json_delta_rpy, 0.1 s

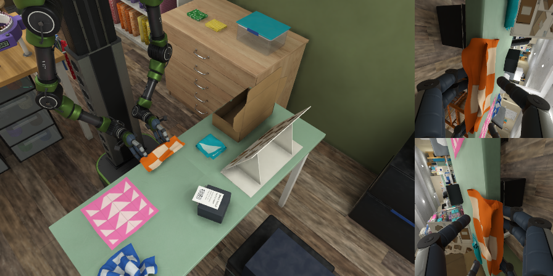R 371 -116 12, 91 6 -41, -41 0 -91, 46, tips 0 -31 145, 12 32 146, -12 32 146. L 372 23 12, 91 -7 -41, 41 -1 91, 45, tips 0 31 145, 12 -31 146, -12 -31 146. Base. Camera 1192 -524 1204, -45 46 -77, 70 71 2

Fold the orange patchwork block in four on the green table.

{"right": {"position": {"x": -1.7, "y": 2.2, "z": 0.1}, "grip": 0.32, "thumb": {"thumb_x": 0.0, "thumb_y": 2.9, "thumb_z": 0.4}, "index": {"index_x": 0.0, "index_y": -2.5, "index_z": 0.4}, "middle": {"middle_x": 0.0, "middle_y": -2.5, "middle_z": 0.7}}, "left": {"position": {"x": -2.1, "y": 2.5, "z": -0.3}, "grip": 0.30, "thumb": {"thumb_x": 0.0, "thumb_y": -2.6, "thumb_z": 0.2}, "index": {"index_x": 0.0, "index_y": 2.9, "index_z": 0.2}, "middle": {"middle_x": 0.0, "middle_y": 2.8, "middle_z": 0.2}}}
